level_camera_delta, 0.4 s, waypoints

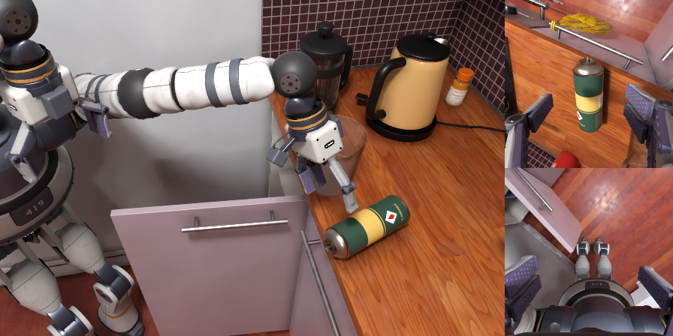R -293 431 459, 0 100 0, -56 0 -83, 120. L 140 524 458, 35 91 -21, -45 36 81, 92. Camera 1537, 0 71 71, 100 0 0

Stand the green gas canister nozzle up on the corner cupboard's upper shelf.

R500500500 L538596476501496497500
